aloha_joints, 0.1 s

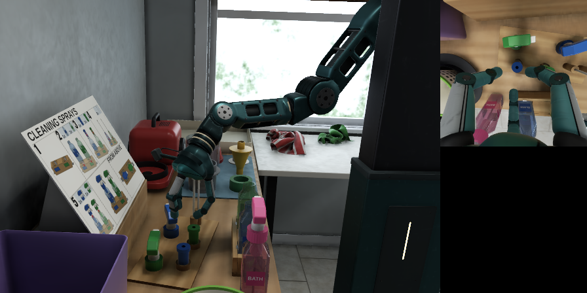R joints -105 30 57 34 -47 125, -111 530 169, -7 20 -98, 79 -58 -18, 48, tips 0 -32 152, 28 16 153, -28 16 152. Torso joints 836. Base. Camera -972 504 602, 95 -6 -30, -5 -100 3
[-1.832, 0.518, 0.997, 0.600, -0.812, 2.173, 0.32, 0.000, -0.032, 0.152, 0.028, 0.016, 0.153, -0.028, 0.016, 0.152, 0.836, 0.000, 0.000, 0.000]

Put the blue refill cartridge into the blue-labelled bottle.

[-1.832, 0.516, 1.015, 0.592, -0.826, 2.185, 0.32, 0.000, -0.032, 0.152, 0.028, 0.016, 0.152, -0.027, 0.016, 0.152, 0.819, 0.000, 0.000, 0.000]
